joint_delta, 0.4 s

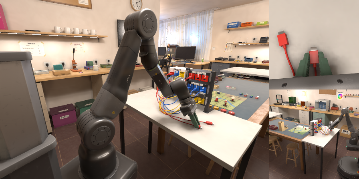R joints 18 37 102 -47 41 109, 474 -295 17, -1 -50 -86, -100 2 0, 19. Torso joints 330. Base. Camera -196 -368 399, 78 55 -30, 58 -82 0

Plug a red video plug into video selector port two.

R488436481545504333481
